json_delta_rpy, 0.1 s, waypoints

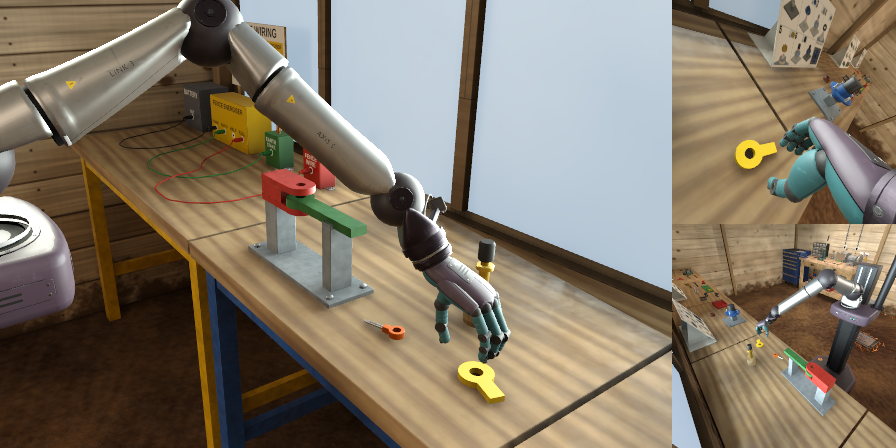R 605 -347 884, -1 0 -100, 41 -91 0, 50, tips 15 15 124, 21 80 126, 4 79 126, -12 80 122, -27 81 109. Base. Camera -19 -823 1381, 58 72 -38, 78 -62 0

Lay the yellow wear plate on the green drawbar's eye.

{"arm": {"position": {"x": 10.5, "y": -22.1, "z": -16.4}, "rotation": {"roll": 0.2, "pitch": -0.5, "yaw": 20.6}, "thumb": {"thumb_x": 0.1, "thumb_y": -0.3, "thumb_z": 0.0}, "index": {"index_x": 0.0, "index_y": 0.2, "index_z": 0.0}, "middle": {"middle_x": 0.0, "middle_y": 0.1, "middle_z": 0.0}, "ring": {"ring_x": 0.0, "ring_y": 0.2, "ring_z": 0.0}, "little": {"little_x": -0.1, "little_y": 0.1, "little_z": 0.0}}, "base": {"forward": 0.6, "left": 0.4, "turn_left": 0.0}}
